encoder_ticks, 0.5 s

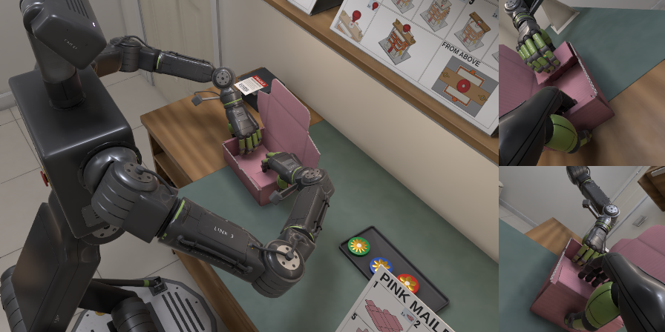R joints 52 41 -70 84 123 -50 -77, 464 -64 859, 1 41 -91, 2 91 41, 61, tips 15 6 125, 21 80 125, 4 84 126, -12 80 122, -28 82 109. L joints 57 41 -75 83 101 -56 -63, 468 121 816, 1 -5 -100, 1 100 -5, 5, tips 15 -35 124, 21 -55 125, 4 -55 124, -13 -60 121, -28 -63 109. Torso joints 442. Base. Camera -70 -857 1893, 35 60 -72, 86 -51 -1
2640,2511,1251,3001,3444,1483,1174,61,15,6,125,21,80,125,4,84,126,-12,80,122,-28,82,109,2694,2511,1195,2997,3202,1408,1332,5,15,-35,124,21,-55,125,4,-55,124,-13,-60,121,-28,-63,109,442,0,0,2048

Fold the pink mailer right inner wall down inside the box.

2704,2497,1162,3012,3349,1509,1278,39,15,16,124,21,78,125,4,82,125,-12,79,122,-28,80,109,2690,2508,1192,2990,3199,1412,1327,0,15,-46,121,21,-54,124,5,-52,122,-13,-60,121,-28,-63,109,442,0,0,2048
